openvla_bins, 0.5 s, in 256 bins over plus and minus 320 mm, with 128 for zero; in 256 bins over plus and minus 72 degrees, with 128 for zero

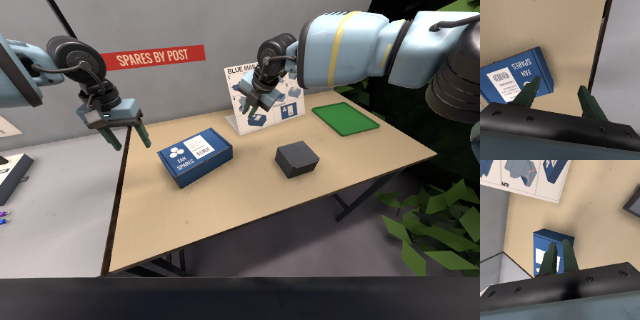R 28 -163 548, -28 36 89, 81 59 1, 12. L -304 -45 453, -1 68 74, -99 11 -11, 70. Base. Head 0 48. Camera 510, 0 -67 -74

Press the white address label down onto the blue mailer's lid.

done
